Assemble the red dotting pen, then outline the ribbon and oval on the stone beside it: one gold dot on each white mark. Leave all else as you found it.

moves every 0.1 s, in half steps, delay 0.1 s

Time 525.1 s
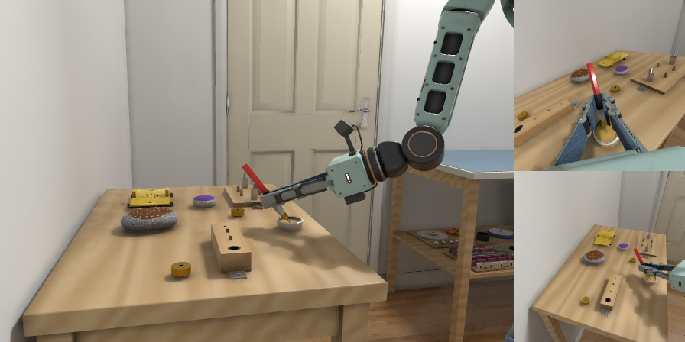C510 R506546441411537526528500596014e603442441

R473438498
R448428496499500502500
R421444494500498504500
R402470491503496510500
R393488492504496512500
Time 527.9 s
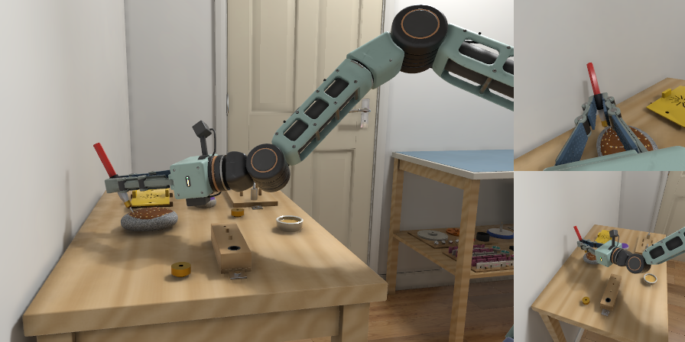C510 R436539436403514519519500598014e570474442

R500492500
R497492507
R495496513
R496506511
R499510504
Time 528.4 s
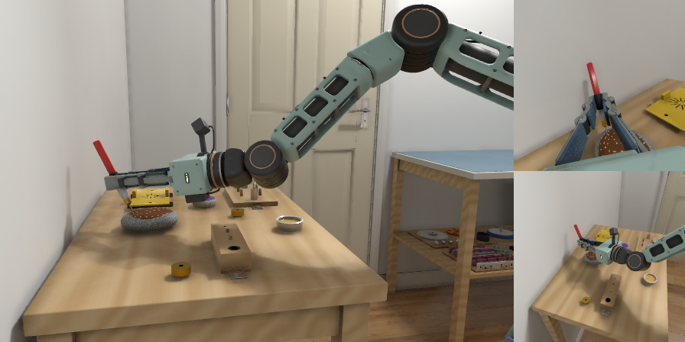C510 R435538438403514519519500598014e570474443

hold
hold
R500496500
R502492501
R507490505
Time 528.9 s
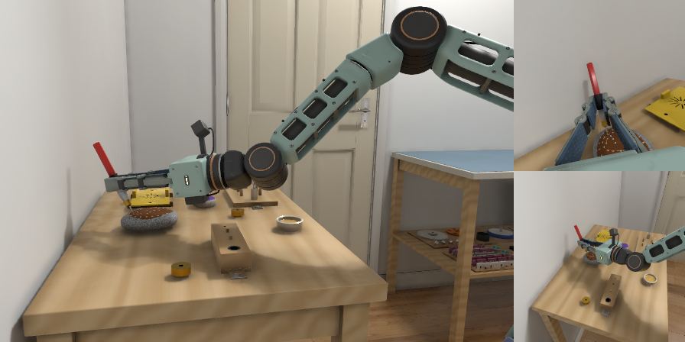C510 R435538438403514519519500598014e570474443

R512494509
R508502507
R504510501
hold
R500502500
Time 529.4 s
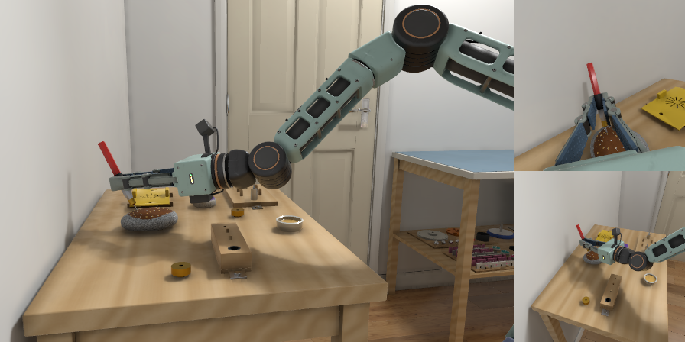C510 R437539439403514519519500598014e571474444

R500498500e499494491
R504488500
R522472500
R542458502499502497500
R570458502499504493500
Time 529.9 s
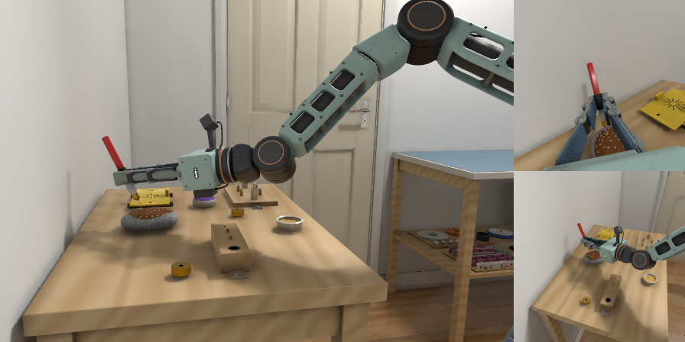C510 R441533439403515519519500598014e575467443

R593468505497504490500
R605484506496504490500
R608498505496504488500
R609504503497506486500
R609504503497506486500
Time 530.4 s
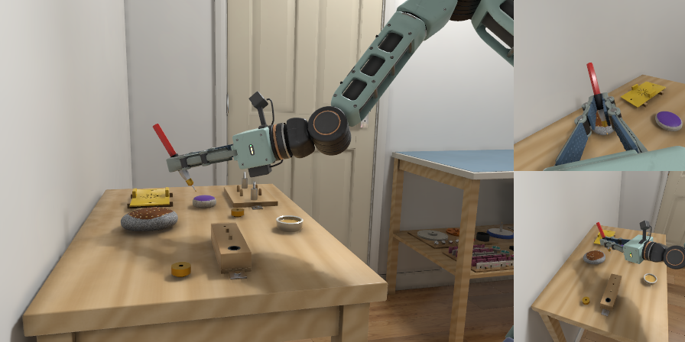C510 R466530440405524522523500597014e589451442

R608502505496506488500
R610504505496504488500
R609512503498504488500
R603526502498504488500
R583552503
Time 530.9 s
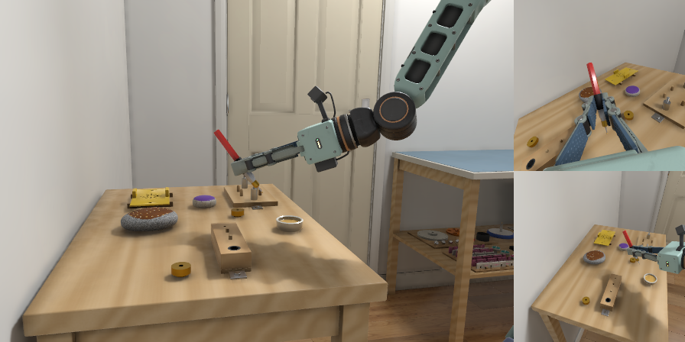C510 R498533441410536525527500596014e610435433

R558570502500502496500
R530568499
R512548498
R502526501
hold
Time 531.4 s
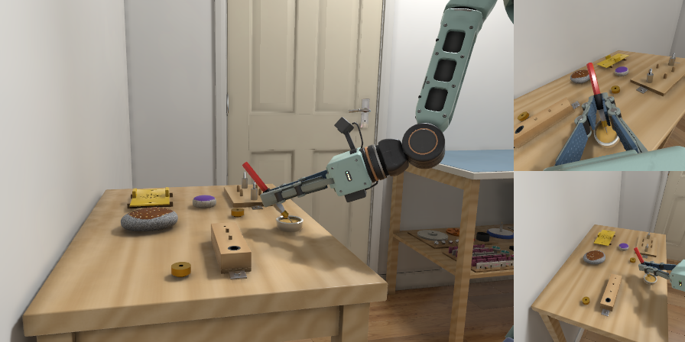C510 R506547441411537526528500596014e604442442

hold
hold
hold
R498480499
R494460500
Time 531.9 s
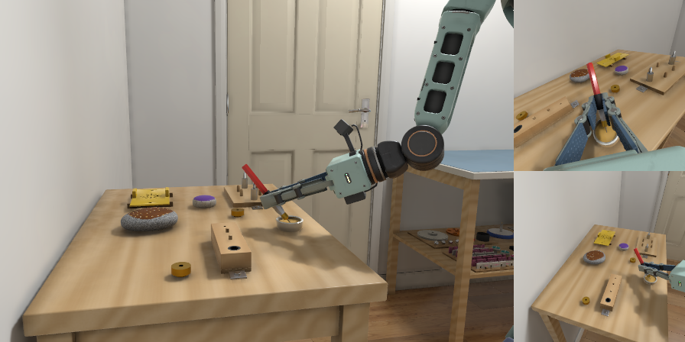C510 R506546441411538526528500596014e604442442

R477438499
R451428500499500502500
R425444498500498506500
R405468496503496510500
R396488497504494512500
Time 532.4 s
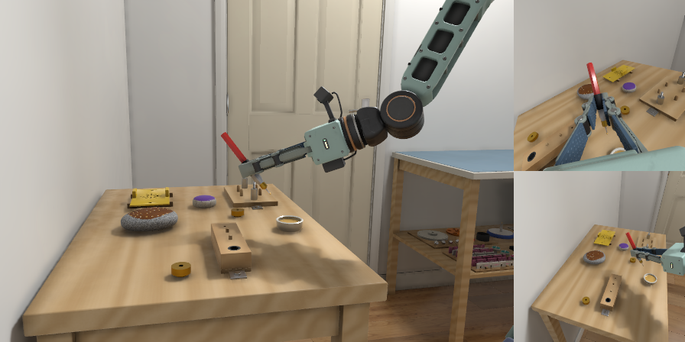C510 R490531440409534525527500596014e607437435

R396494497503494514500
R393496498505494515500
R392500495505494515500
R395500494503496514500
R396502497503496514500
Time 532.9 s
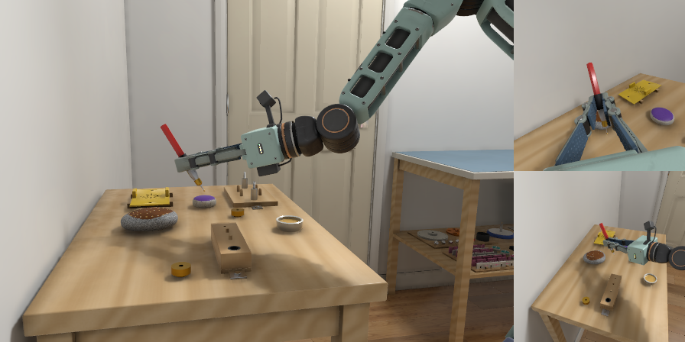C510 R464529440405523522522500597014e592449442

R398512496504494512500e432570507
R405526496503496510500
R429532495501498507500
R456530497
R481518499
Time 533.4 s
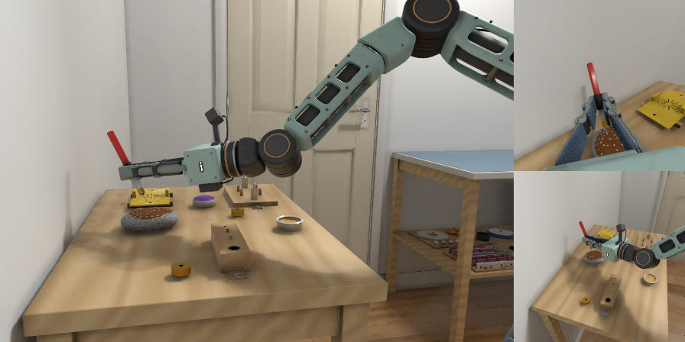C510 R439535439403514520520500598014e573469443

hold
hold
hold
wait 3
R499506502
R499512504
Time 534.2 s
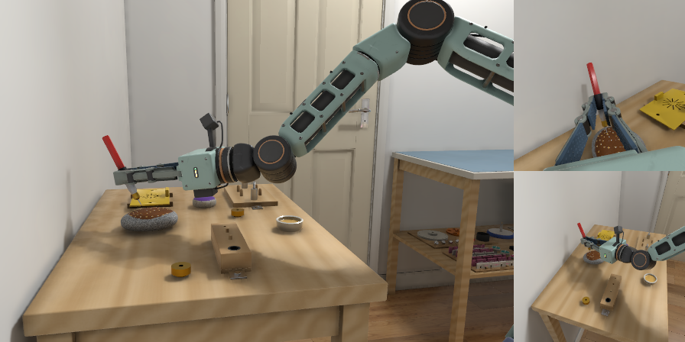C510 R439536439403514520520500598014e573471443

R499514504
R499512502
hold
hold
R500498500
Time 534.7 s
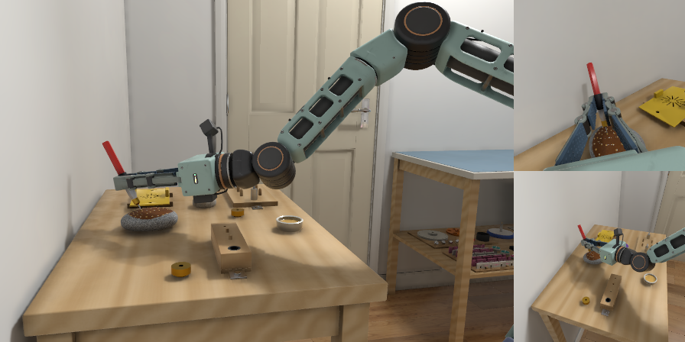C510 R439538440403514520520500598014e572472444

R502492501
R508490501
R514494502
R510504502
R503510499
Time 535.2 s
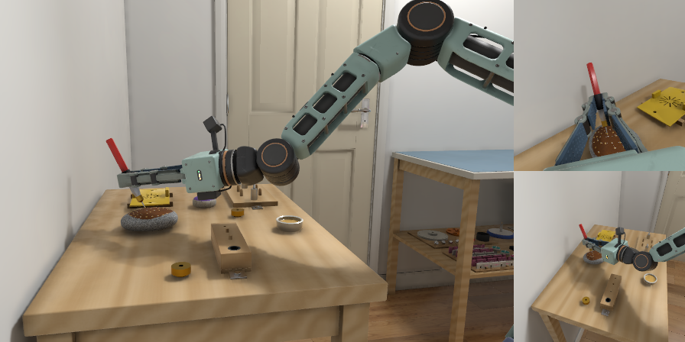C510 R441538440403514520520500598014e573471444

R500508500
R500502500
R500496500
R500492500
R500492500
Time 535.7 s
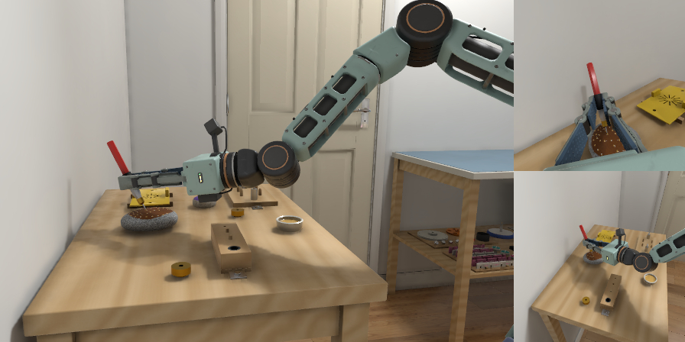C510 R441538440403514520520500598014e573471444

hold
hold
R500480500504498500500
R503458499512496496500
R512436492532492491500
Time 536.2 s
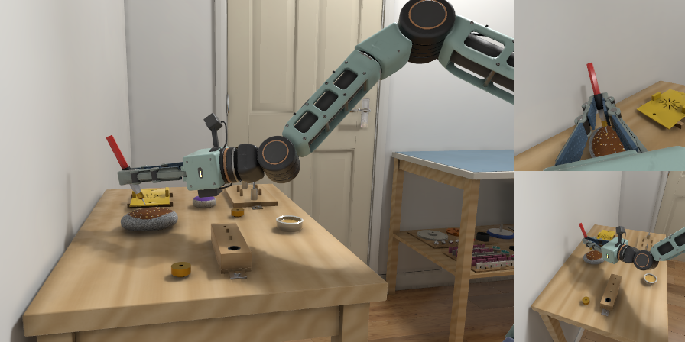C510 R441533440403514519518496598014e575467443

R523428479554488489500
R539450462573484484500
R552482452587480483500
R557498450591480483500
R558500448592478481500
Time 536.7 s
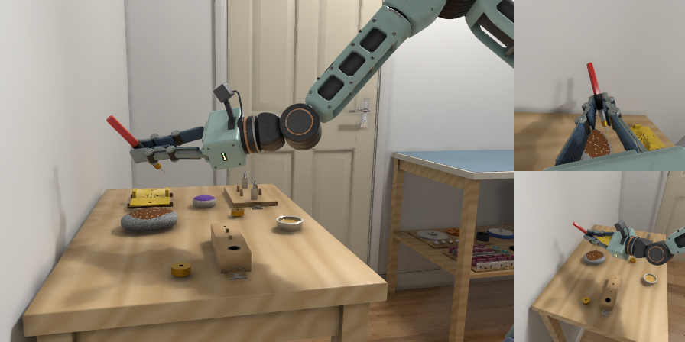C510 R450523431402516514501438579014e581452432

R556498447589478482500
R558498448593476483500
R555500449590478485500
R555500449592476485500
R555500449592474485500
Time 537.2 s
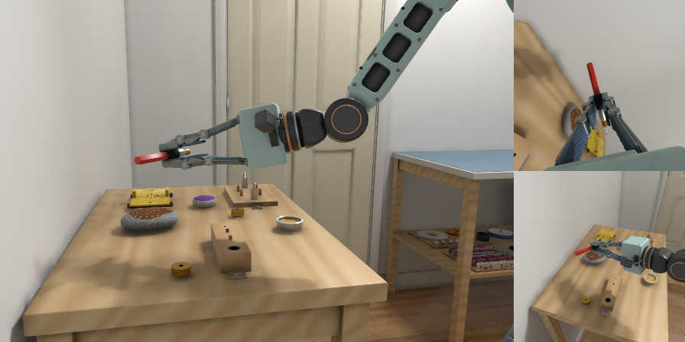C510 R468523415403521509478403493014e591439411

R555500449591474487500
R552502450591474489500
R551502449591472489500
R552500450591470487500
R552502452589472488500
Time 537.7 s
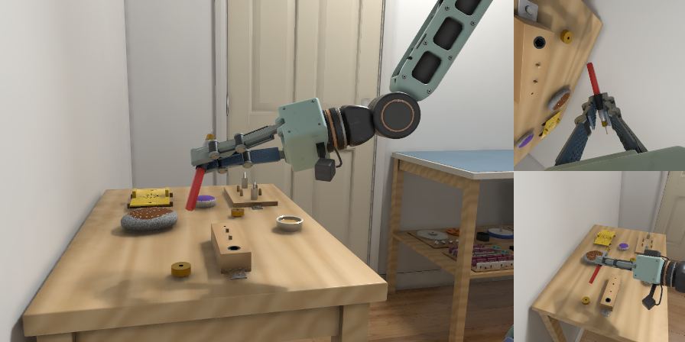C510 R483523401404526503483447417014e601433400

R551512454586472489500
R545524458577476490500
R528536474550484494500
R508538490519494497500
R500526500
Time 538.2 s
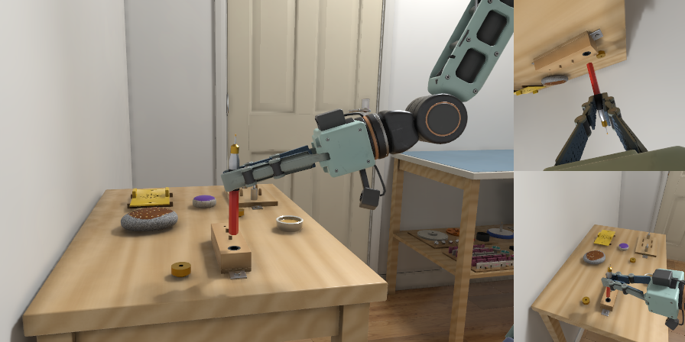C510 R492529392405531502497500400014e605432394

R500508500500500500500
hold
hold
hold
R498504499
R499508497
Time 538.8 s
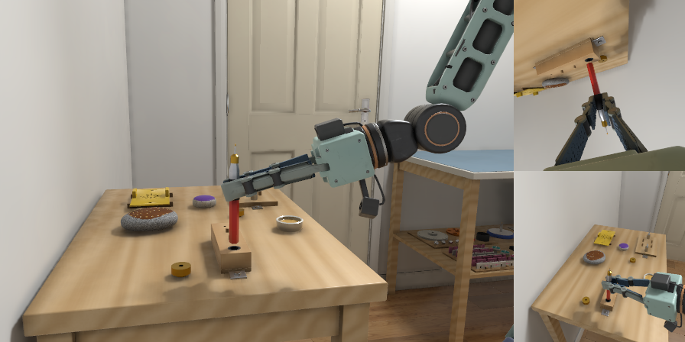C510 R492532392405531502497500400014e602433393

R501518498
R502528501
R500532500
R500532500
R500524500
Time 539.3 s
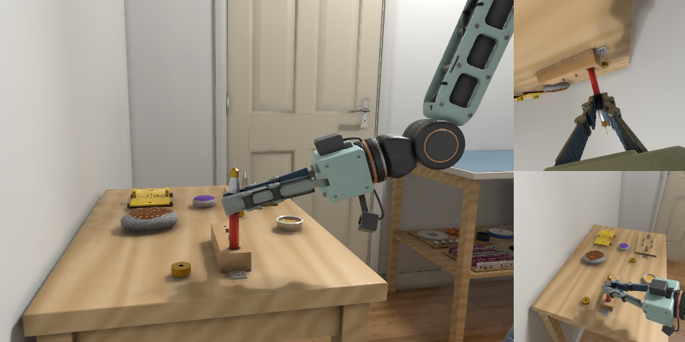C510 R492537392405530502498500400014e597436392

hold
hold
hold
R500504500500500500526
hold
R498502499
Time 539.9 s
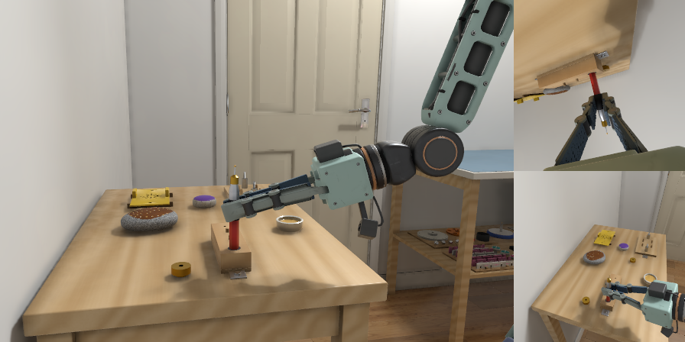C510 R492539392405531502498499400016e595437392

hold
hold
hold
R509494499501500496500
R524484499499500491500
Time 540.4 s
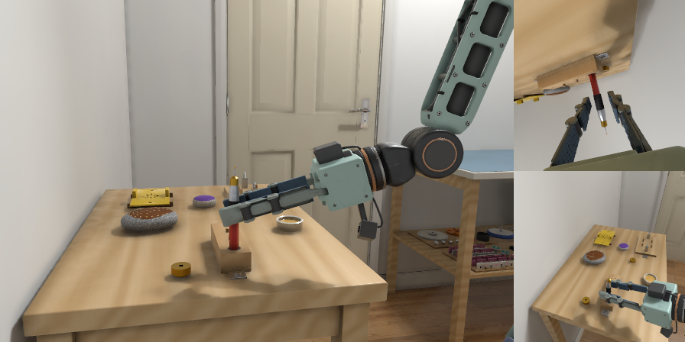C510 R492539392405531502498500400041e596437392

R544466498499500482500
R565452500500500472500
R569450500499500471500
R555462496498500478500
R530480495500500485500
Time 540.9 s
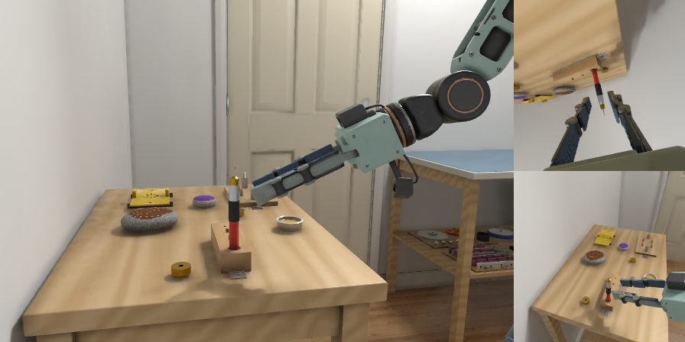C510 R505530392412547502498500400041e619427397

R512492498
hold
hold
hold
R500500500
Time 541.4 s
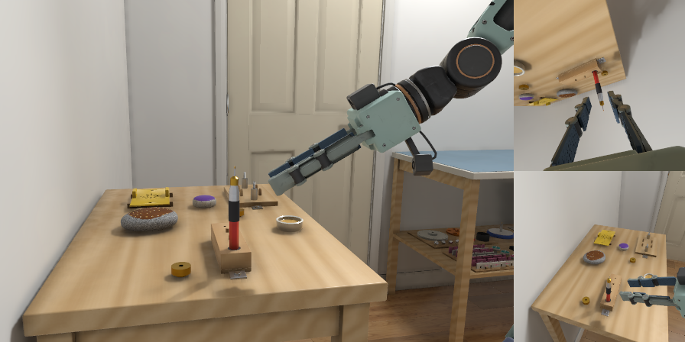C510 R509527392415553502498500400041e627425400

hold
hold
hold
hold
hold
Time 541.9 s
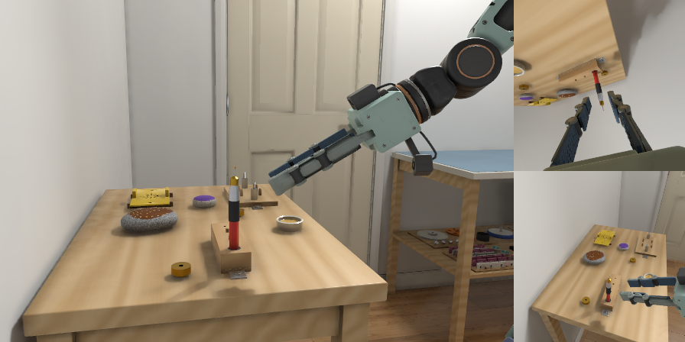C510 R509527392415553502498500400041e627425400

done
